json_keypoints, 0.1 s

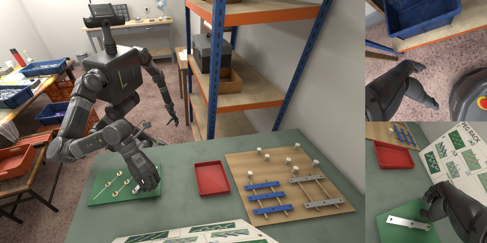R 495 -463 912, -1 0 -100, 93 -37 -1, 25, tips 15 27 125, 21 67 125, 4 67 126, -13 68 121, -27 69 110. L 103 400 347, -26 -48 -84, -57 -62 53, 96, tips 15 12 123, 21 -106 124, 4 -106 125, -13 -107 122, -28 -104 102. Base. Camera 766 -710 1472, -33 69 -65, 92 39 -6
{"right": {"points": [495.8, -463.9, 1031.6, 474.0, -455.0, 911.7, 516.3, -471.7, 911.4], "thumb": [14.8, 26.5, 124.6], "index": [21.3, 67.2, 125.1], "middle": [3.7, 66.7, 125.6], "ring": [-12.8, 67.8, 121.2], "little": [-27.3, 69.2, 109.5]}, "left": {"points": [134.2, 457.4, 447.8, 69.5, 363.9, 378.2, 135.6, 436.3, 316.2], "thumb": [15.1, 12.0, 123.1], "index": [21.1, -105.7, 124.2], "middle": [4.0, -106.2, 125.3], "ring": [-12.5, -106.9, 121.5], "little": [-28.1, -104.4, 102.2]}, "base": [0.0, 0.0, 0.000]}

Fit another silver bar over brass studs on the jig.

{"right": {"points": [519.3, -474.2, 1032.1, 500.3, -462.1, 912.1, 538.8, -486.2, 912.1], "thumb": [14.8, 26.1, 124.5], "index": [21.3, 66.9, 125.5], "little": [-27.3, 69.4, 109.5]}, "left": {"points": [133.9, 457.3, 447.9, 69.3, 363.8, 378.3, 135.3, 436.2, 316.3]}, "base": [0.3, 0.0, 0.000]}
